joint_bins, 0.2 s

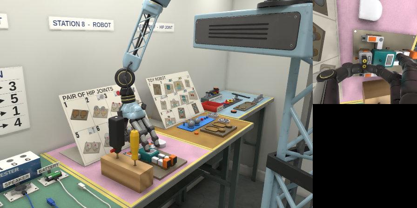R joints -8 75 23 100 124 -29 45, 553 249 61, -16 -8 -98, -89 -43 18, 7, tips 0 -18 158, 30 95 176, 0 12 160, -30 95 176. Torso joints 820. Camera -384 599 510, 87 -42 -27, -43 -90 1

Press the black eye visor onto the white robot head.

126 129 126 128 127 130 131 0 128 128 128 128 128 128 128 128 128 128 128 128 128
